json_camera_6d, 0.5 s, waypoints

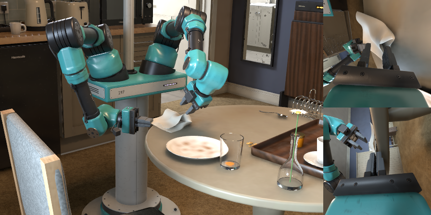R -49 58 1744, 96 11 -28, -3 96 28, 3. L 99 -4 1695, -44 57 69, 49 80 -35, 32. Camera 554, 2 -96 -28
{"right": {"position": [-0.049, 0.058, 1.744], "rotation": [-0.295, 0.260, -0.919, -0.026, 0.960, 0.280], "gripper": 0.003}, "left": {"position": [0.099, -0.004, 1.695], "rotation": [0.755, -0.188, 0.629, 0.491, 0.798, -0.350], "gripper": 0.032}}

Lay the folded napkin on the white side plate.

{"right": {"position": [-0.025, -0.027, 1.705], "rotation": [-0.296, 0.260, -0.919, -0.025, 0.960, 0.280], "gripper": 0.000}, "left": {"position": [0.267, -0.024, 1.800], "rotation": [0.900, -0.360, 0.245, 0.426, 0.616, -0.662], "gripper": 0.032}}
